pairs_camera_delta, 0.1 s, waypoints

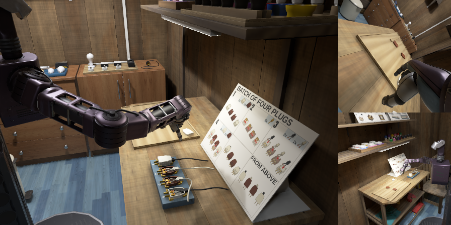R 31 88 1021, 24 81 53, -37 -43 82, 38, tips 12 4 105, 12 74 106, 6 36 62, -8 34 55, -18 32 50. Base. Camera 587, -2 -91 -42

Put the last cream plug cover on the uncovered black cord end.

position x=+35 y=-36 z=+77 rotation rx=+3.2 ry=-0.4 rz=-11.7 thumb thumb_x=+0 thumb_y=+0 thumb_z=+0 index index_x=+0 index_y=+0 index_z=+0 middle middle_x=+0 middle_y=+0 middle_z=+0 ring ring_x=+0 ring_y=+0 ring_z=-1 little little_x=+0 little_y=+0 little_z=+0 | base forward=+0 left=-1 turn_left=+0.0
